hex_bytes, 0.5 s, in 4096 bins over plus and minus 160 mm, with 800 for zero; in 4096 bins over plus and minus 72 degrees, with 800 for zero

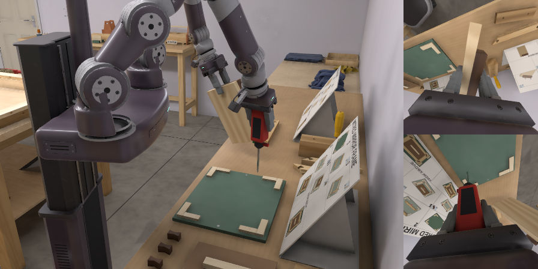R 177 392 993, 24 91 32, -80 0 60, 46. L 87 386 1347, 44 89 -16, 73 -24 64, 38. Base. Camera 659, 0 39 92, 100 0 0

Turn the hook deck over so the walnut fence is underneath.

8008008008008008009E07F88087E67FE7FC48AFF5800800800
